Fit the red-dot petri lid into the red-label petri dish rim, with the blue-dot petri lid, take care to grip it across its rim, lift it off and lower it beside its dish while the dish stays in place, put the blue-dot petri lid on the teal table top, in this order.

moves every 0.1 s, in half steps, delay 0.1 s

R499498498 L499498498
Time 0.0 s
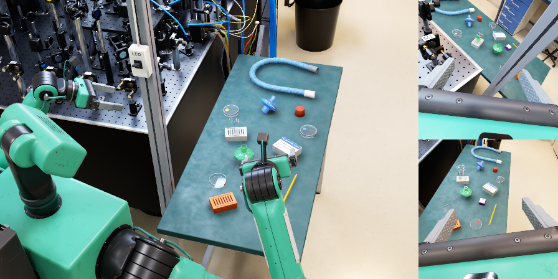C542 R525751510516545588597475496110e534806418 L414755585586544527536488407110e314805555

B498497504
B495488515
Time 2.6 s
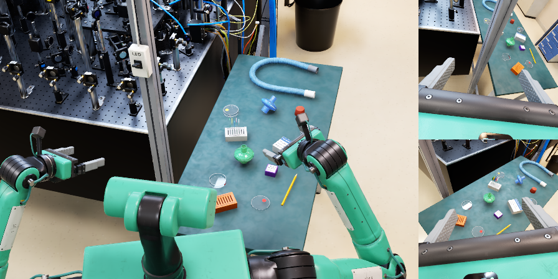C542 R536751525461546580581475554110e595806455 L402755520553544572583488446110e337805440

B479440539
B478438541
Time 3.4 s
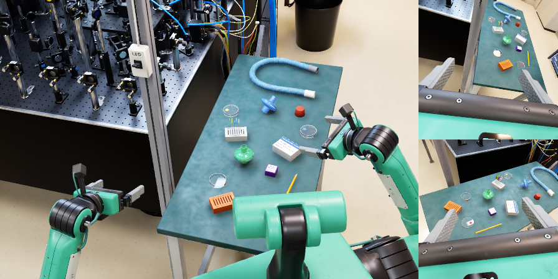C542 R559751530440546566563475574110e637806481 L432755488531544584595488471110e394805391

B478434543
B478437542
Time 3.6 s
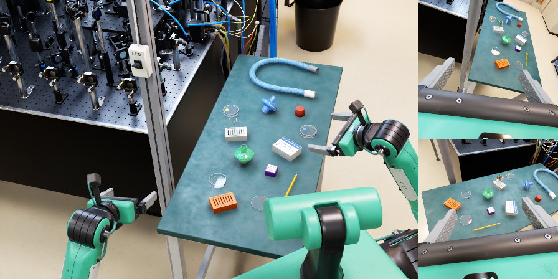C542 R563751532437545563559475577110e641806485 L438754484527544586596488476110e402805387

B478438541
B480441539
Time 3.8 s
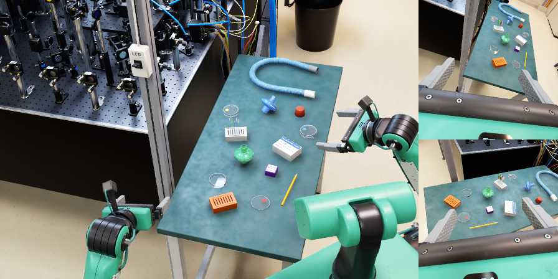C542 R569751535432546558552475581110e653806496 L449755477520544588598488484110e424805376

B481444537
B481448535
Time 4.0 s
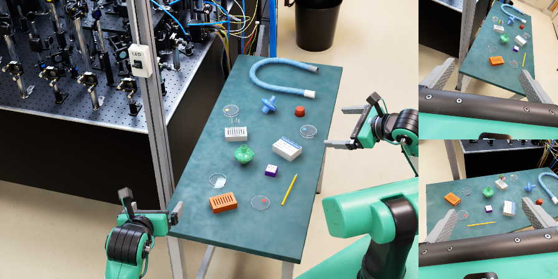C542 R572751537430545555549475584110e656806500 L454754473516544588599488489110e431805373

B483452532
B485456529
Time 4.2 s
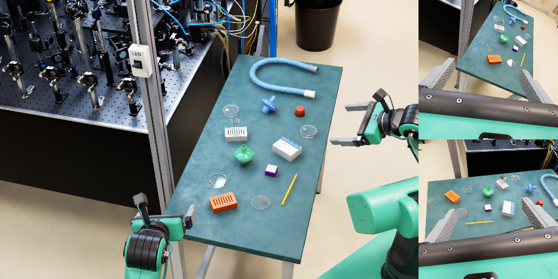C542 R577751540426545550543475587110e664806510 L463754469510544589599488495110e450805366

B486461526
B487467522
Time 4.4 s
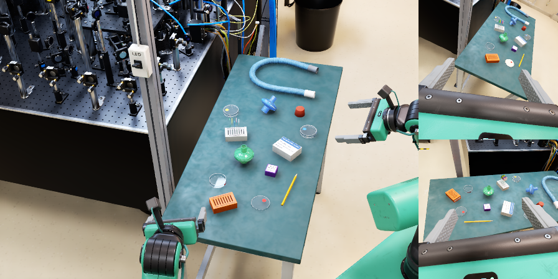C542 R580751542424545547540475588110e668806516 L469754467506544590599488499110e460805363

B489472518
B492477515
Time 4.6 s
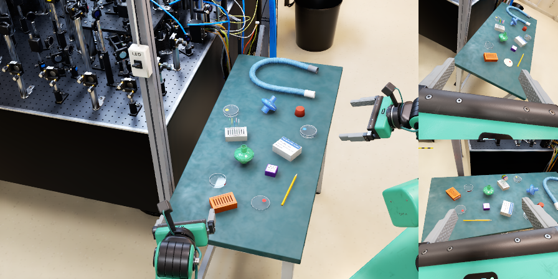C542 R582751543423545545537475589110e671806520 L473754465504544590599488502110e467805361

B494483512
B496489508
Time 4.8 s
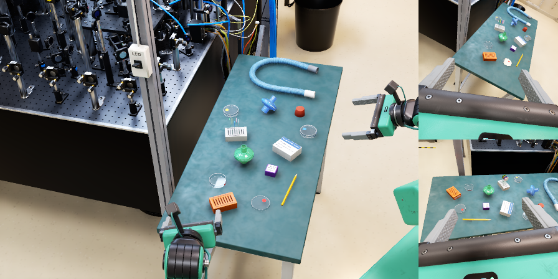C542 R583751545422545543535475590110e672806523 L476754464502544590599488504110e472805360

B498495503
hold
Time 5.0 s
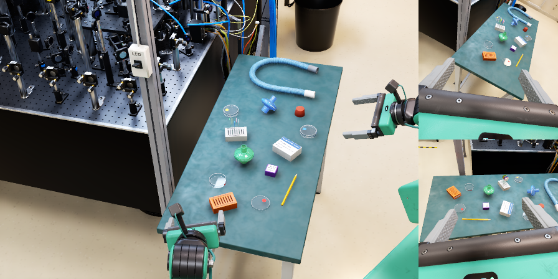C542 R583751545422545543535475590110e672806523 L477754464501544590599488504110e473805359

hold
hold
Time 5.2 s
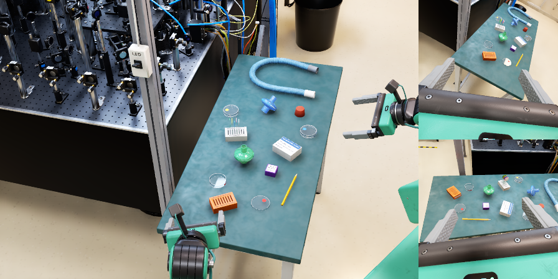C542 R583751545422546543535475590110e673806524 L477755463501544590599488504110e473805359

hold
R493508498500500500472
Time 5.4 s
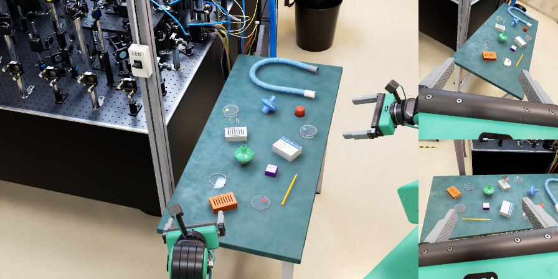C542 R583751545422546543535475590110e673806524 L477755463502544590599488504110e473805359

R480520497498500499500
R463538496495500497500
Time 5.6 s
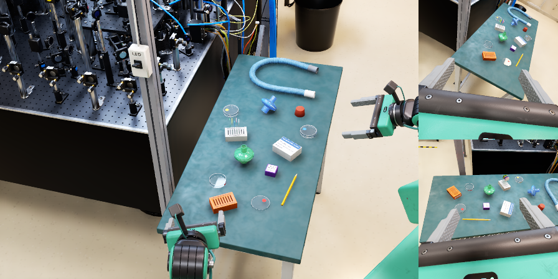C542 R582753545422546542535475590092e672806523 L477755463502544590599488504110e473805359

R446554495493500496500
R436564494491500496500
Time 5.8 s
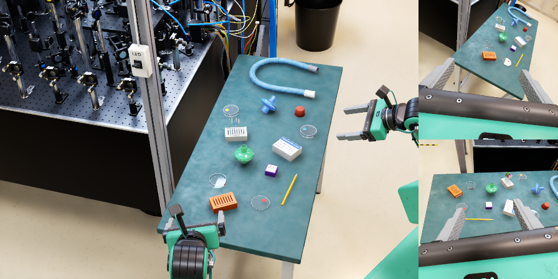C542 R577758544423548541534477591082e671808522 L477755463501544590599488504110e473805359

R431570493491502496500
R429574491491502496500e453538476
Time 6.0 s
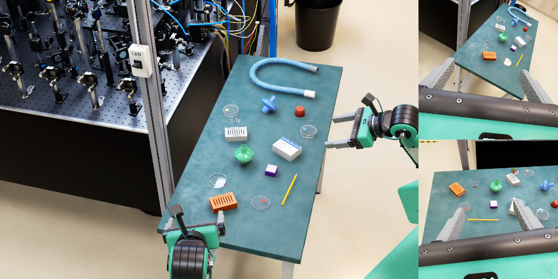C542 R569765544423551540534480592082e667811521 L477755463501544590599488504110e473805359

R429574491491500496500e451538475
R429572491491500496500e455532475
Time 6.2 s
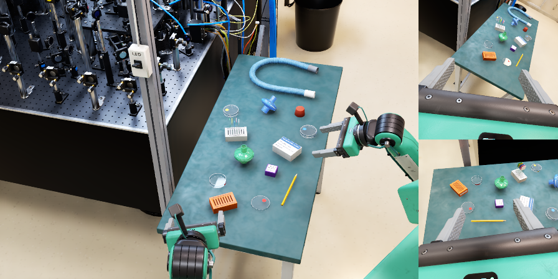C542 R561774543424553538534483592082e662815518 L477755463501544590599488504110e473805359

R429572493489500497500e455528475
R429574493489500497500e455526474
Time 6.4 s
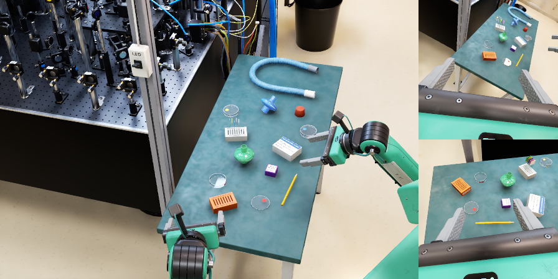C542 R551784542425557535534487593082e655820514 L477755463501544590599488504110e473805359

R429572493491502496500e455524475
R431572493490502495500e453522476
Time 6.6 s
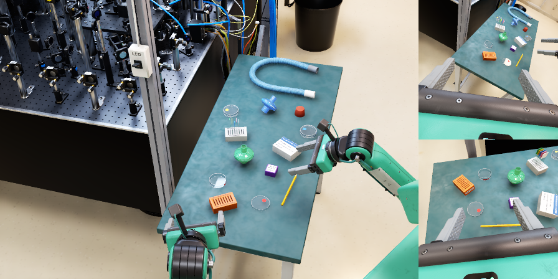C542 R544791542426558534534490593082e653821513 L477755463502544590599488504110e473805359

R431572493490500495500
R431568493491500496500
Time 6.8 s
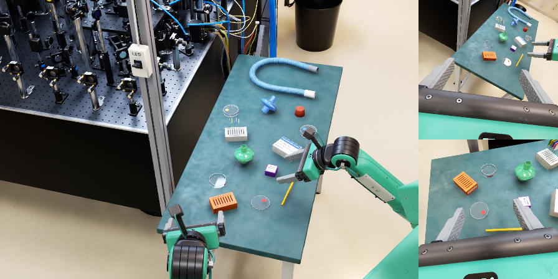C542 R534801541428562531535493594082e645825509 L477755463502544590599488504110e473805359

R436566494491500496500
R440562494491500498500
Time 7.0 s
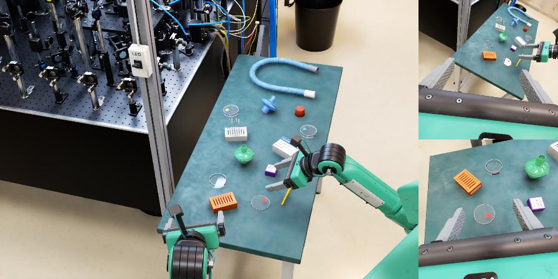C542 R529807541429564529535495594082e642826508 L477755463502544590599488504110e473805359

R447554497493500498500
R464538498495502497500
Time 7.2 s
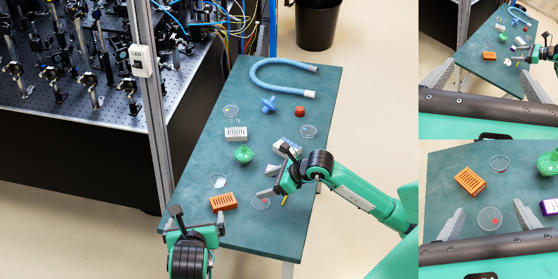C542 R520815540430566527535498594082e636827505 L477755463502544590599488504110e473805359

R479524498
R491510498498500501500
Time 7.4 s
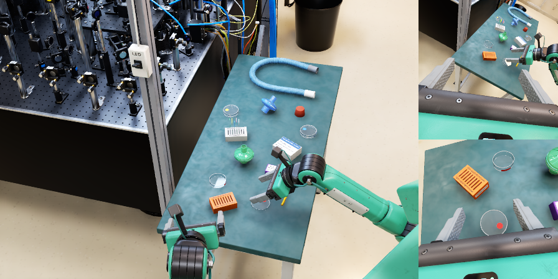C542 R518818540430567527535499594082e634827504 L476755463502544590599488504110e473805359

hold
hold
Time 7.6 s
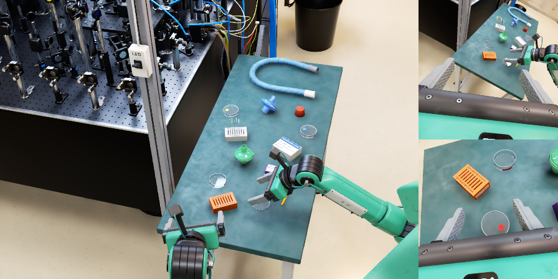C542 R517819540430567526535500594082e634827504 L477755463502544590599488504110e473805359

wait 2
R502496501
R504496501
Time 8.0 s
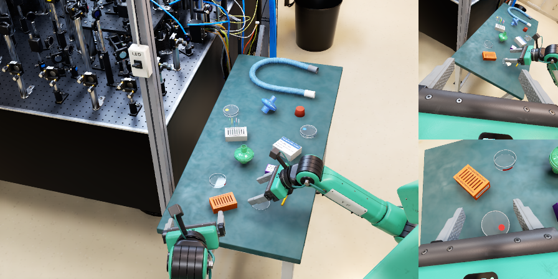C542 R517819540430567526535500594082e634827504 L477755463502544590599488504110e473805359

R504496499
hold
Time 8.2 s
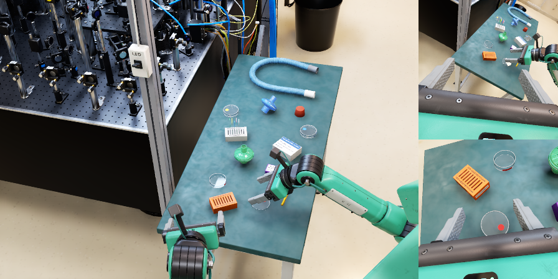C542 R518819540430567526535500594082e634827504 L477755463502544590599488504110e473805359

hold
hold
R504508501
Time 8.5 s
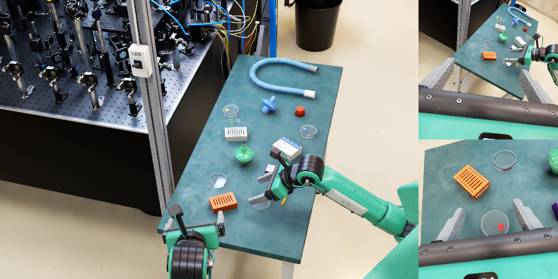C542 R517818540430567526535500594082e634827504 L477755463502544590599488504110e473805359

R508518500
R515532500
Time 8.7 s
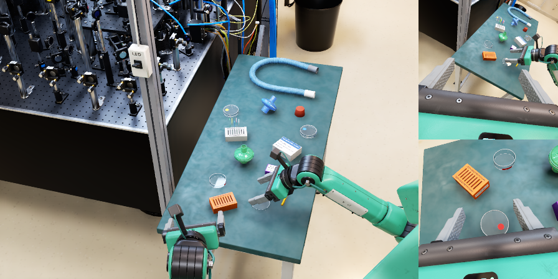C542 R518821540430567526535500594082e635828504 L476755463502544590599488504110e473805359

R517542501e522516481
R513538501
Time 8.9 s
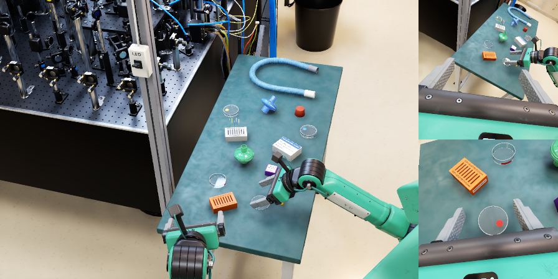C542 R520825540430567526535500594082e638830502 L477755463502544590599488504110e473805359

R506530500
R504522501
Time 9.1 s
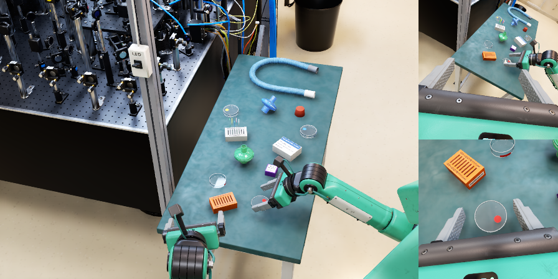C542 R520829540430566526535500594082e639831500 L477755463502544590599488504110e473805359

R502518499
R502508499
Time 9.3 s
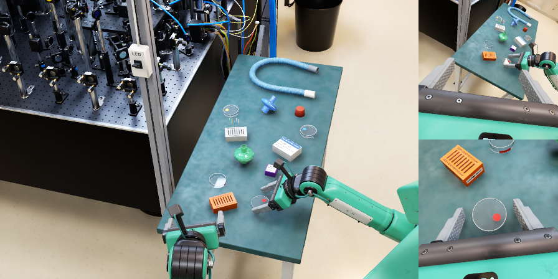C542 R520831540430567526535500594082e640831500 L477755463502544590599488504110e473805359

hold
R502498499
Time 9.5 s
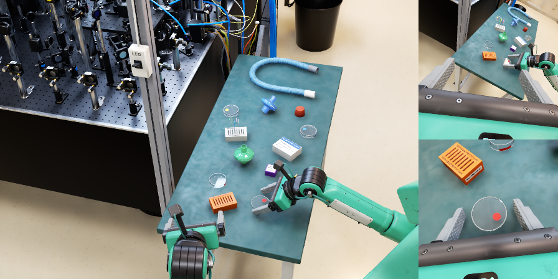C542 R520832540430567526535500594082e640831500 L477755463502544590599488504110e473805359

hold
R502498499500500500474
hold
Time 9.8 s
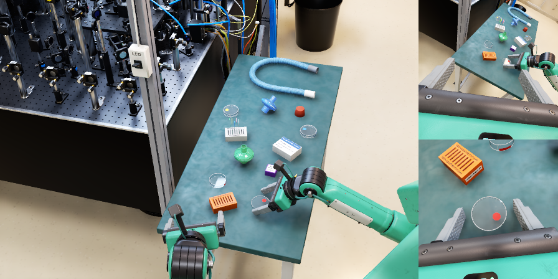C542 R521832540430567526535500594081e640831500 L477755463502544590599488504110e473805359

hold
hold
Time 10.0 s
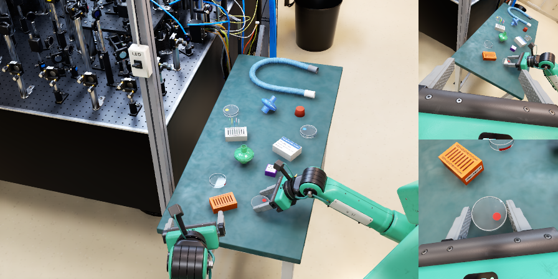C542 R521832540430567526535500594060e640831500 L477755463502544590599488504110e473805359

R502496499
R500486500
R495472504
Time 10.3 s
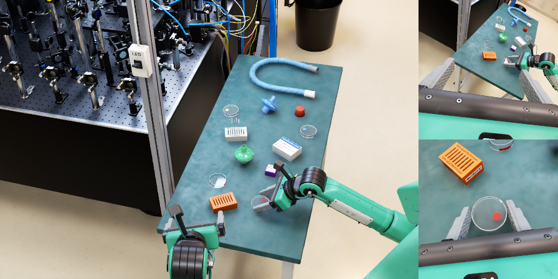C542 R520831540430567526535500594060e640831500 L477755463502544590599488504110e473805359

R477454515500502500500
R458442527500504500500
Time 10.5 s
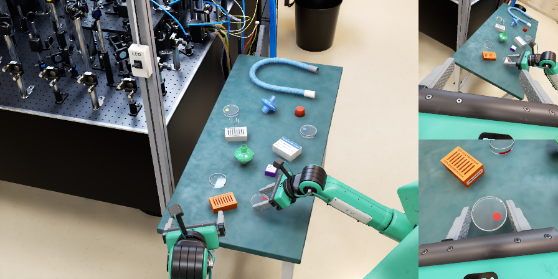C542 R519828541430567526535500594060e636829502 L477755463502544590599488504110e473805359

R436448539500504500500
R423462549500506500500
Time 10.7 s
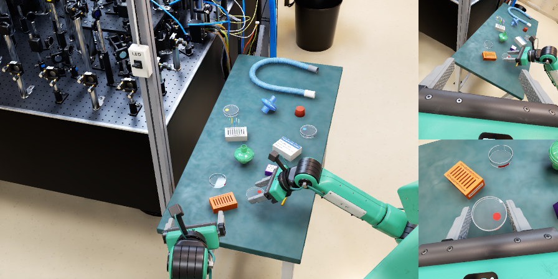C542 R513821545431567527537500593060e628825506 L477755463501544590599488504110e473805359

R418478555501506502500
R416492556501506502500
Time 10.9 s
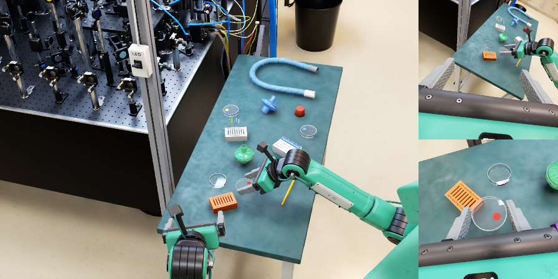C542 R506818549431567528538500592060e623823507 L476755463501544590599488504110e473805359

R417502553e430446524
R425510549502504501500e441444525
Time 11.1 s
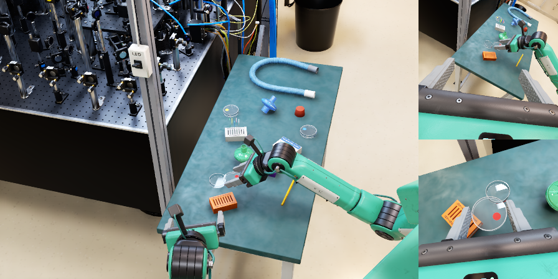C542 R494818557432567530540501592060e610815511 L476755463502544590599488504110e473805359

R439520541502506501500e455450525
R453526532e464460519
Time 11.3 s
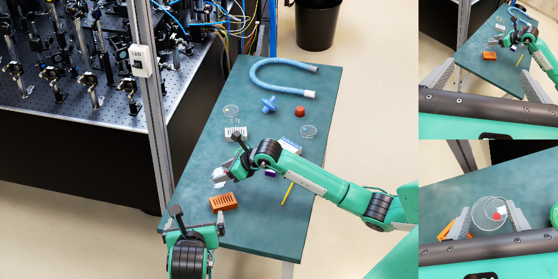C542 R488819561432567531541500591060e607812513 L476755463502544590599488504110e473805359

R475520522500502500500
R492512509
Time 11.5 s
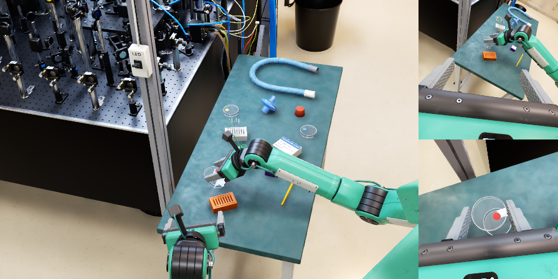C542 R481823566433567532543500590060e602806515 L476755463502544590599488504110e473805359

R500506500
hold
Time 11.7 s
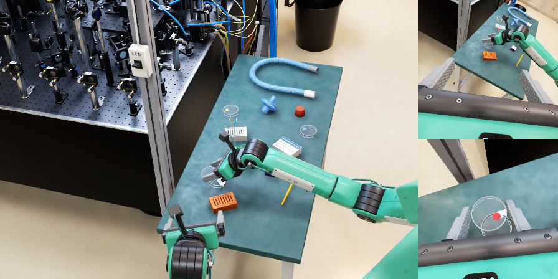C542 R481824566433567532543500590060e602806515 L476755463502544590599488504110e473805359

hold
hold
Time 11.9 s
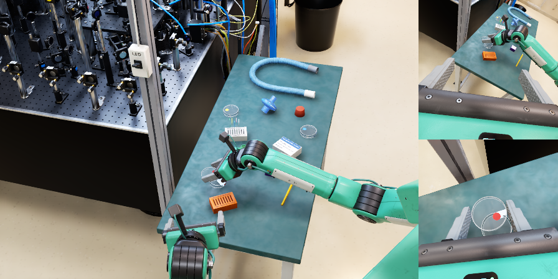C542 R480824566433567532543500590060e602806515 L477755463502544590599488504110e473805359

R512502499
R522506498
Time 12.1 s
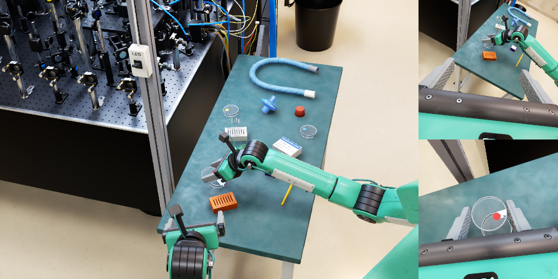C542 R481824566433567532543500590060e603807515 L476755463502544590599488504110e473805359

R529510498
R529514498
